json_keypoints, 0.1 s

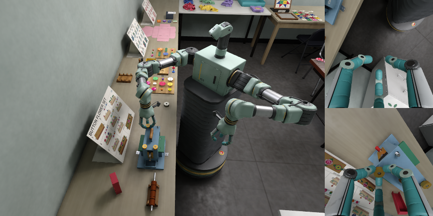R 582 -45 165, 2 9 -100, 52 85 9, 20, tips 0 -17 146, 16 9 147, -17 10 147. L 391 330 235, 4 -9 -100, -93 -37 -1, 36, tips 0 26 147, 22 -13 146, -23 -13 147. Base. Camera 1017 582 1056, -47 -54 -70, -75 66 0
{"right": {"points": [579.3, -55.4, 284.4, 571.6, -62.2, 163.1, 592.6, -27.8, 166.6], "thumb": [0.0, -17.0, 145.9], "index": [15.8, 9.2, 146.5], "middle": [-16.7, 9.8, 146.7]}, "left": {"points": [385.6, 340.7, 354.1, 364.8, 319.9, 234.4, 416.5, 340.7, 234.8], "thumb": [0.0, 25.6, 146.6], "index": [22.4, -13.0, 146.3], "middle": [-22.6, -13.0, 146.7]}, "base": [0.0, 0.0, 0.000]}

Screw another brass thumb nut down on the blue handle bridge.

{"right": {"points": [579.6, -56.0, 284.1, 572.9, -53.3, 163.7, 591.9, -36.6, 165.7], "thumb": [0.0, -8.8, 142.7], "index": [6.1, 5.2, 142.3], "middle": [-5.4, 1.8, 140.7]}, "left": {"points": [385.8, 340.7, 354.0, 365.0, 320.0, 234.4, 416.5, 340.6, 234.7], "thumb": [0.0, 25.5, 146.6], "index": [22.5, -13.5, 146.3], "middle": [-22.6, -12.8, 146.7]}}
